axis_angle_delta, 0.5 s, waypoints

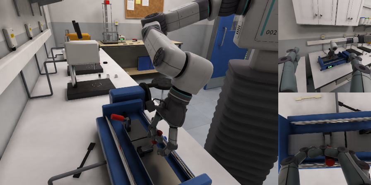R 558 -392 982, 26 -26 -93, -71 -70 0, 26, tips 0 -29 139, 12 -21 106, -12 51 147. L 443 96 1349, 38 -92 -7, -93 -38 -4, 126, tips 0 75 145, 12 -74 147, -12 -74 147. Camera 888 -318 1316, -83 -33 -44, -38 93 3

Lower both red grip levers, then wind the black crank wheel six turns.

right position: 0.2 -0.3 2.9; rotation: -0.95 -0.29 0.14 0.2; gripper: 2.8; thumb: 0.0 0.0 0.1; index: 0.0 0.2 0.3; middle: 0.0 0.0 0.0
left position: -0.2 0.1 0.0; rotation: -0.50 -0.87 0.00 0.1
